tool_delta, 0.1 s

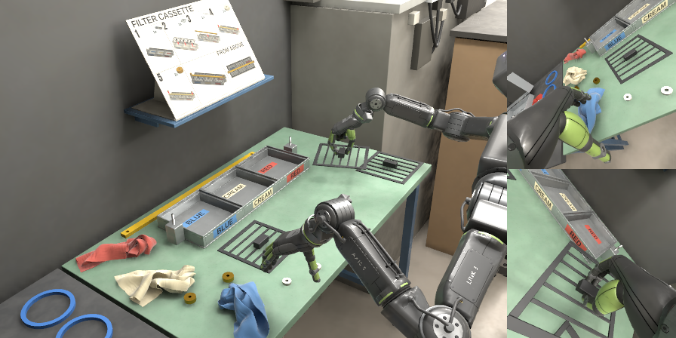R 279 832 1633, 0 100 0, -97 0 25, 19, tips 16 31 124, 24 64 125, 7 65 125, -10 42 56, -22 42 51. L 56 784 934, 0 100 0, 85 0 -52, 96, tips 15 12 123, 21 -106 124, 4 -106 125, -13 -107 122, -28 -104 102. Base. Camera 915, -2 48 88, 100 5 0

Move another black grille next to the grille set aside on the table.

R462503501499499513485t501505499i499497499m500497499r500500501l501499501 L500500500
